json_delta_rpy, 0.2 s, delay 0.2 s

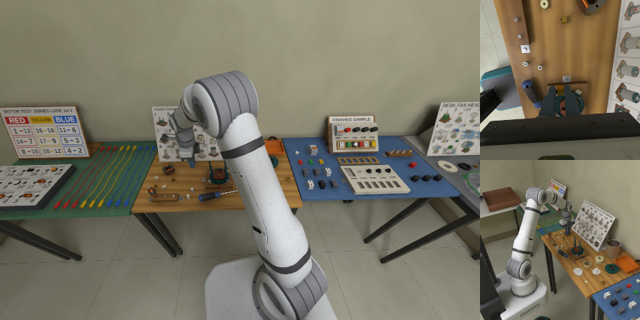R 576 230 143, 1 1 -100, 99 -16 1, 13. Base. Camera 3 133 710, 69 -15 -71, -21 -98 0

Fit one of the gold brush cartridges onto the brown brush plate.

{"arm": {"position": {"x": 5.9, "y": -39.9, "z": 7.8}, "rotation": {"roll": -0.1, "pitch": 0.0, "yaw": -0.3}, "grip": 0.00}}
